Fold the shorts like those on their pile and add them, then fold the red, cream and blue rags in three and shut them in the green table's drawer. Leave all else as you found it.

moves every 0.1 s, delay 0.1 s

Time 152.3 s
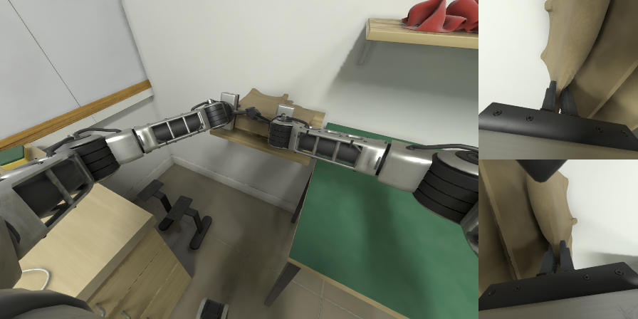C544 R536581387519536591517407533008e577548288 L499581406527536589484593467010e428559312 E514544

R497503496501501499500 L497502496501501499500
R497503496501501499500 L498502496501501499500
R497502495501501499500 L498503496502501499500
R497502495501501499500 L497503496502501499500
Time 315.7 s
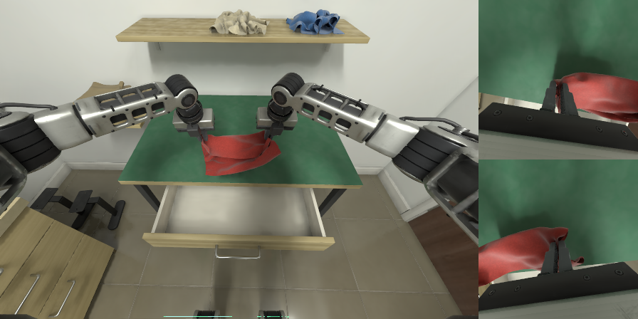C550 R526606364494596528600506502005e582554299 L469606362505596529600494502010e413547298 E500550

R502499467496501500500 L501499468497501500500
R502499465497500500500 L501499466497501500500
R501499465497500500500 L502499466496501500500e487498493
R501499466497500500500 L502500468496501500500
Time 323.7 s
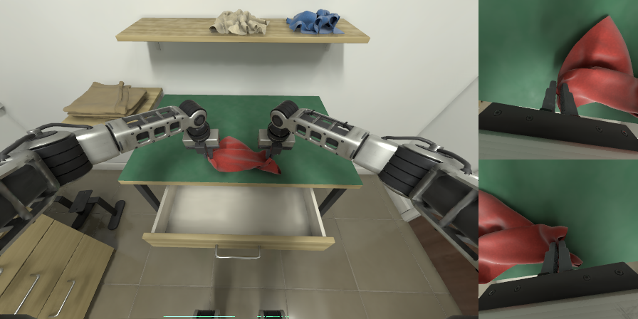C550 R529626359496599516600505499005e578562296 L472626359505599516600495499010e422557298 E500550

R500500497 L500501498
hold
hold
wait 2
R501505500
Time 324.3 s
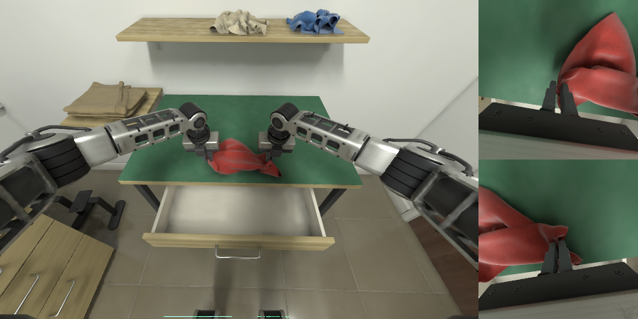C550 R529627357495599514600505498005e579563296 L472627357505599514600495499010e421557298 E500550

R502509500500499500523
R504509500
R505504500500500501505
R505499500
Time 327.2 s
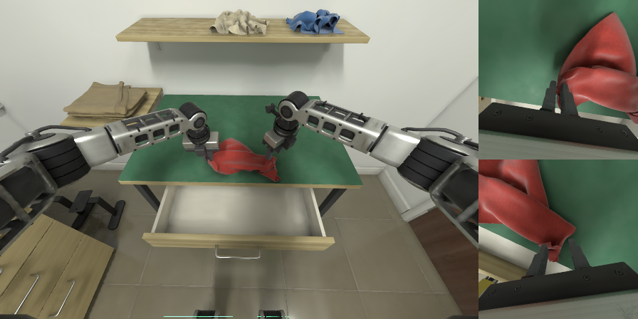C550 R531619356492599512575498566040e584557297 L472627358505599514600495499010e421557298 E500550

R498500499501481499500
R499500499501481499503
R499500499501482498500
R498500499501482498500
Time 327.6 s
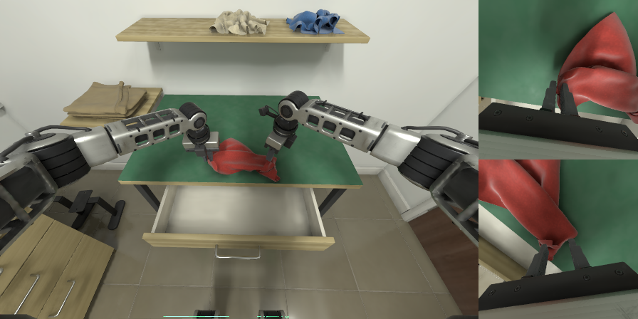C550 R530619356490599511554496584043e584557297 L472627358505599514600495499010e421557298 E500550

R498500499500481498500
R498500499500481498500
R498500499501482498500
R498500498501482499500e501495502
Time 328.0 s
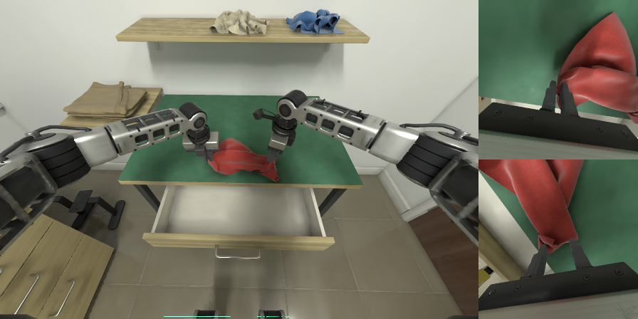C550 R529619355491599509529494595043e583556298 L472627357505599514600495499010e421557298 E500550

R498501498500481499500
R499502499500481499500
R498505498499482499500
R498508498498482499500
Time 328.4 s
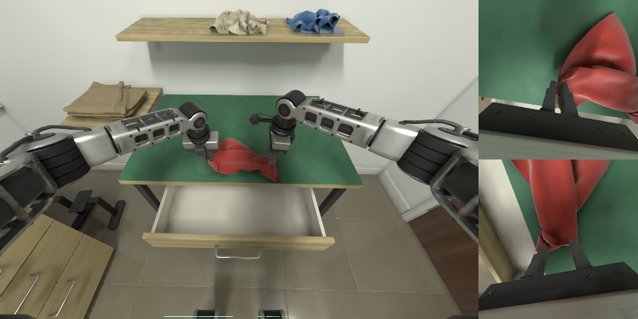C550 R528619355490599507502493600043e583554298 L472627357505599514600495499010e421557298 E500550

R498511498498484499500
R499513498498487499500
R499513499499491499500
R500513499500495500500
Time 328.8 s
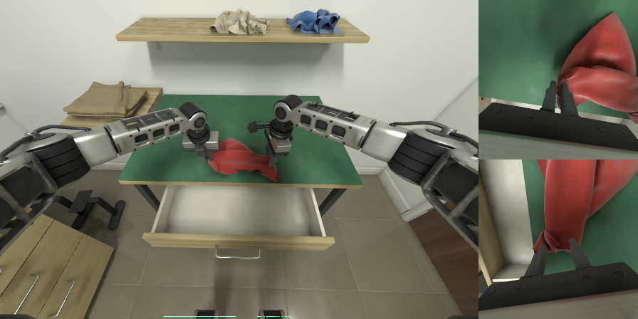C550 R528624354490600502480497598043e580556299 L472627358505599514600495499010e421557298 E500550

R500511499
R501508500
hold
hold
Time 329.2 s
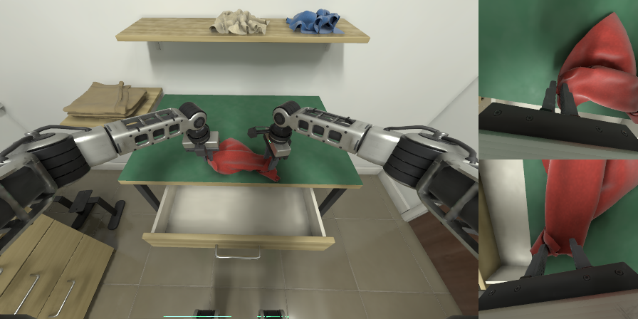C550 R528628354490599501477496597043e578558299 L472627358505599514600495499010e421557298 E500550

hold
R499500500500499500479
R499500499500499500466
R499500498
R500500498
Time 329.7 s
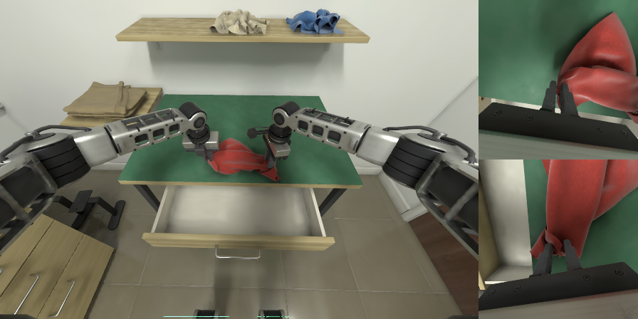C550 R527628353490599501476496597008e578558299 L472627358505599514600495499010e421557298 E500550

hold
hold
R500500500500500500495
hold
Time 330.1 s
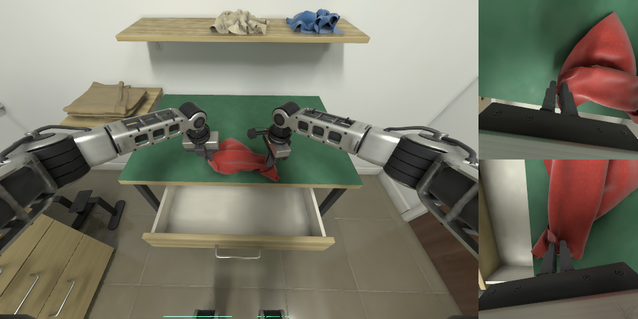C550 R527628353490599501476496597008e579558299 L472627358505599514600495499010e421557298 E500550

hold
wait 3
R500495500501501500500 L499496500501500500500
R500489501503501500500 L499492500502500500500
R501480502505502500500 L499485501503500500500
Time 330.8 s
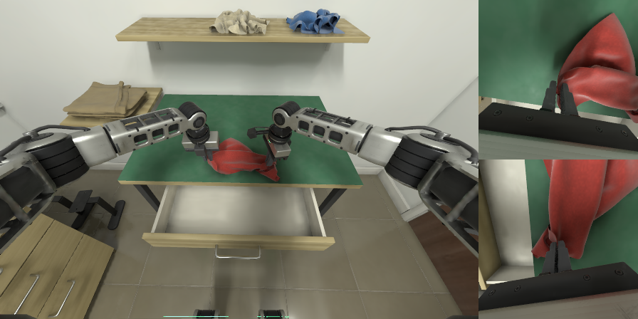C550 R527627353490599503477495597003e579558298 L471626357505599515600495499010e421557298 E500550

R502473503506503500500 L499480502504500500500e491489501
R503468506508503501500 L499476504505500500500
R502466507509503501500 L499475504505500500500
R502465508509504501500e513484500 L499474504506500500500
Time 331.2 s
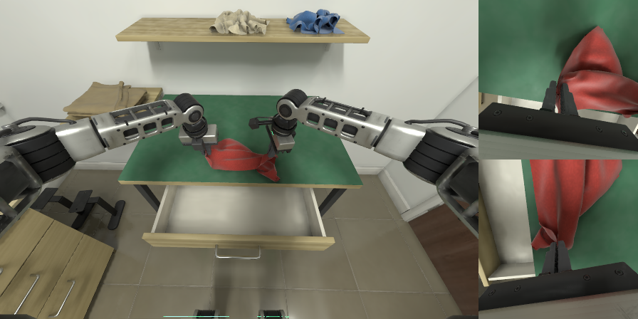C550 R528615355490599513481485597003e585554298 L471617358505598521600495499010e417553298 E500550

R501465508509504501500 L498474504506500500500
R502466508509504500500 L499474505506500500500
R502466509509503500500 L499473506506500500500
R501466510508502501500 L500472507506500500500
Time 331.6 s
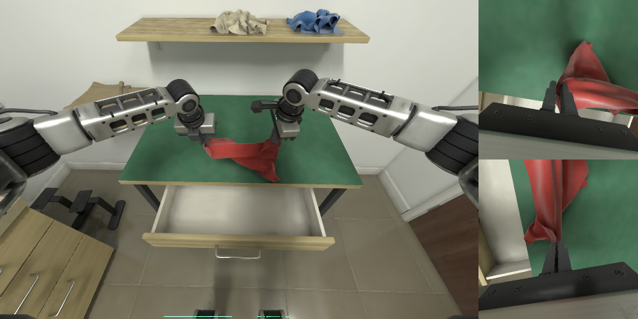C550 R529600358490596527487472595003e590548298 L471606360505595530600495498010e413549298 E500550

R500467511508502502500 L499472509507499500500
R500466512508502502500 L499472510508499500500
R501466514509502502500 L500471512509500500500e496487501
R501465515509502502500 L500471514509500500500e498487502
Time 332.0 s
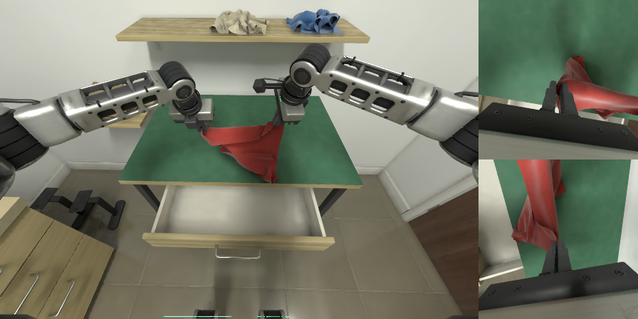C550 R529586363489592539490460591003e592543298 L470594364505591540600495499010e411545298 E500550

R501466517509502501500 L500471516509500500500e499488502
R501467518508502501500 L500471517509499500500
R500466519509502502500 L500470518509499500500
R500467519509502502500 L500471519508500500500
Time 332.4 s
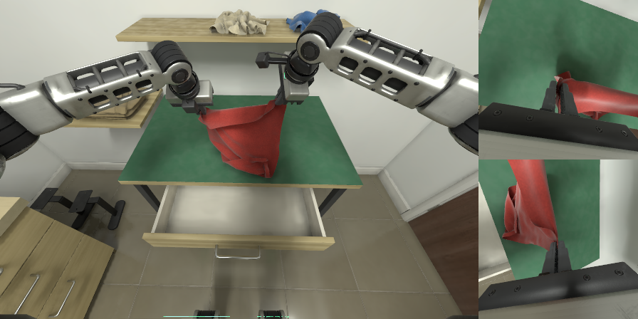C550 R530572370488586550494449586003e592538299 L470582371505585552600495499010e411540298 E500550

R501468520509502502500 L500471520508500500500
R501468521509502502500 L500471521509499500500
R501470522509502501500 L500472521509499500500
R500471522509502501500e492487505 L500473522509500500500
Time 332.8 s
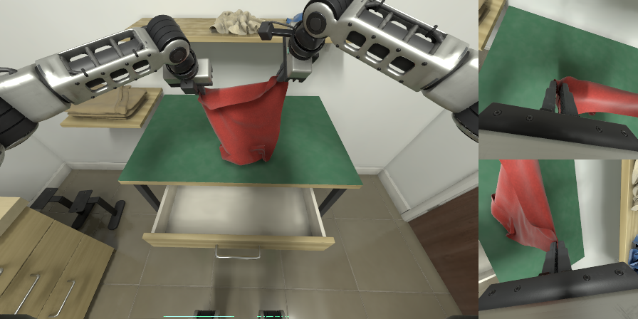C550 R530558379487578561498438579003e590533300 L470569380505578562600495499010e412536300 E500550

R500472522509502502500 L500474522509500500500
R501473523509501502500 L500475522509500500500
R501475523509501501500 L501477522509499499500
R500476525510500500500 L501476524510499499500
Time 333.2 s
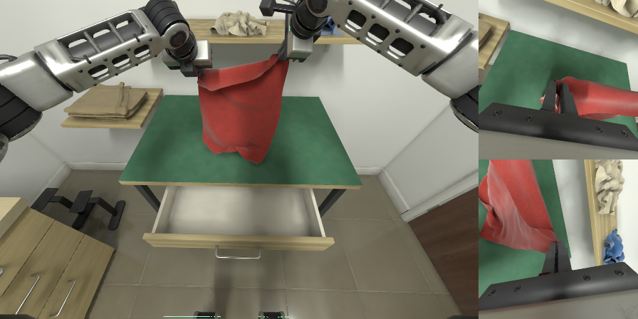C550 R530547389487570571501429570003e587530302 L470559389504570571600495498010e415534302 E500550

R500476526511500500500 L501477526510500500500
R501477527511500500500 L500478528511500500500
R501478529511500500500 L501478529511499500500e513492505
R500478531510500500500 L500479530511499500500
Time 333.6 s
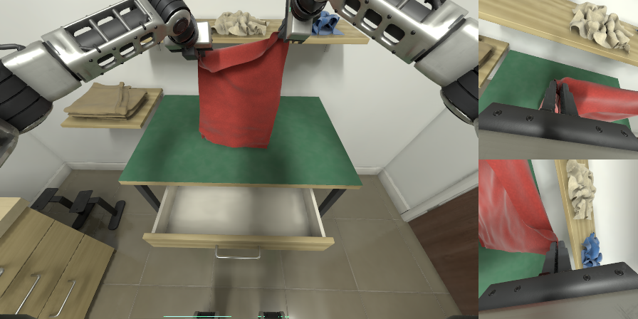C550 R530537400487558580501419559003e583527304 L471550400504559581600495498010e420531304 E500550

R500479531510500500500 L500479531510500500500
R501480532511500499500 L501480532510500500500
R501481533511500499500 L501480533511499500500
R501482532510501500500 L501482532510499500500
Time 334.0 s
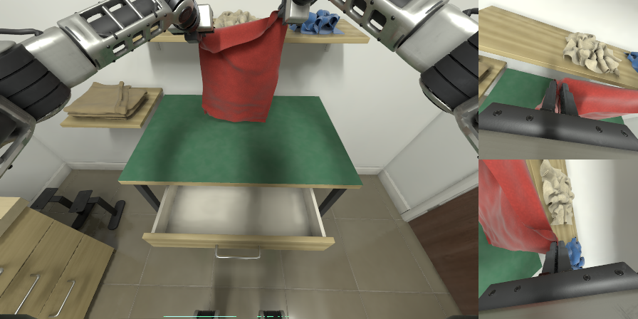C550 R530528414487546588500411546003e575524306 L471540414504546589600495498010e428528306 E500550

R500485530509501500500 L501484530509500500500
R500489524508500500500 L501488523507500500500
R500493516505500500500 L500492515505500500500
L500496508
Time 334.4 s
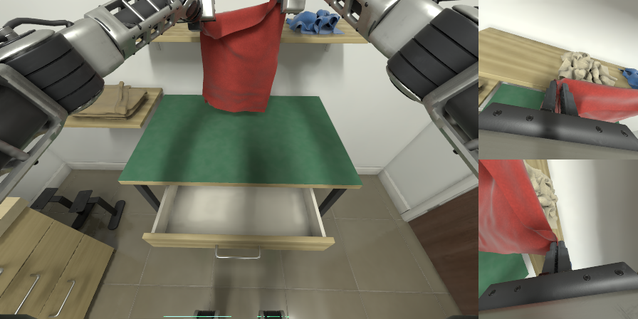C550 R531522425487535593500407536003e562521308 L471534425503536593600495498010e440526308 E500550

R500498502501500500500
hold
hold
hold
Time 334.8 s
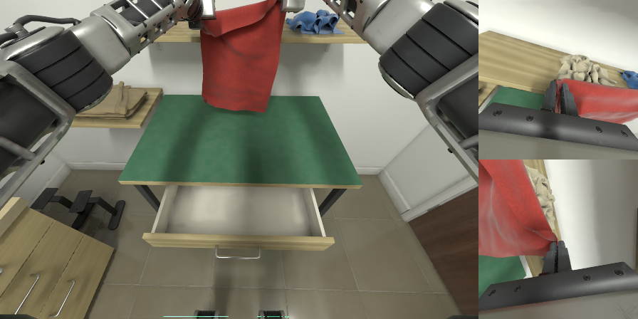C550 R531522426487534593500406534003e558520308 L471534427503534594600495498010e444525308 E500550

hold
hold
hold
hold
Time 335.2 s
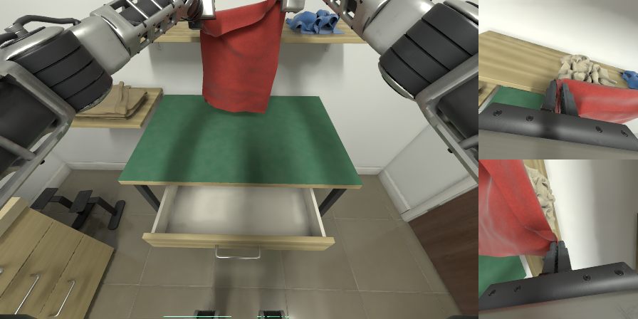C550 R530522426487534593500406534003e558520308 L471534426503534594600495498010e444525308 E500550

hold
hold
hold
hold
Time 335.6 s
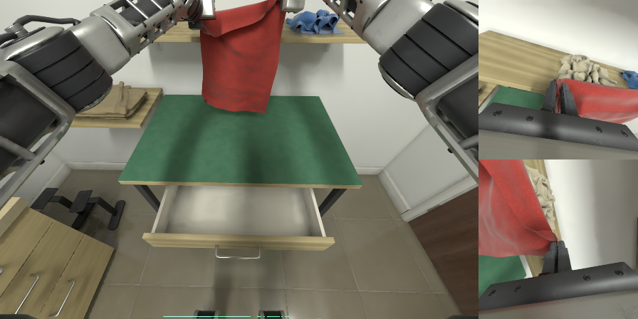C550 R531522426487534593500406535003e558520308 L471534426503534594600495498010e444525308 E500550

hold
hold
hold
hold
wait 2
